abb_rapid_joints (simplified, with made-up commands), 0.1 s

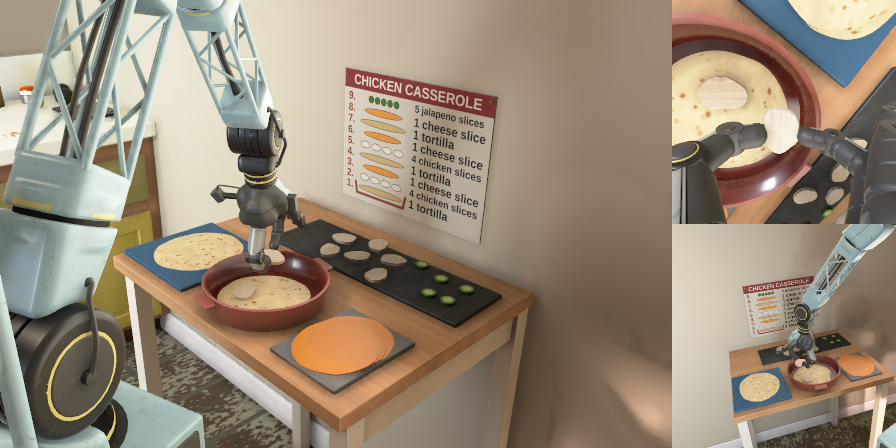R joints -5 25 9 118 -6 25 3, 671 131 924, 21 6 -98, 95 24 22, 31, tips 0 -30 158, 30 113 167, 0 25 160, -30 116 165. Torso joints 459. Base. Camera -273 -534 1496, 80 44 -40, 49 -87 2
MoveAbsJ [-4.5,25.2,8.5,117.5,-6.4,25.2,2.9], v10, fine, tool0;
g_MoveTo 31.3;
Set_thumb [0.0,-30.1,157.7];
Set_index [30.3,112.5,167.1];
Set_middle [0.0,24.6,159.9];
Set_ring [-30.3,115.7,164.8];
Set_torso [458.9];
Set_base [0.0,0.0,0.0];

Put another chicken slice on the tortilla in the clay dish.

MoveAbsJ [-3.7,25.4,8.2,121.0,-6.8,21.2,2.1], v300, fine, tool0;
g_MoveTo 16.3;
Set_thumb [0.0,-28.0,156.7];
Set_index [30.3,116.0,164.3];
Set_middle [0.0,20.8,158.3];
Set_ring [-30.3,115.0,164.7];
Set_base [0.1,0.0,0.0];
